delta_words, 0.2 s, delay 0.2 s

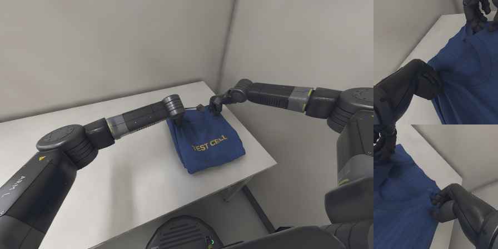R 154 495 532, 0 100 0, -50 0 87, 11, tips 15 32 125, 21 59 125, 4 58 125, -12 61 121, -28 60 109. L -35 501 461, 0 100 0, 7 0 -100, 15, tips 15 -28 124, 21 -58 126, 4 -57 125, -13 -58 121, -28 -60 109. Base. Head -12 45. Camera 1366, 1 74 67, 100 -1 0

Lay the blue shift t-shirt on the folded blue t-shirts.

R right 0 close 11t500508500i500491500m500492500r500493500l500492500 L right 0 close 15t500493500i500510499m500508500r500508500l501510500 B500500500
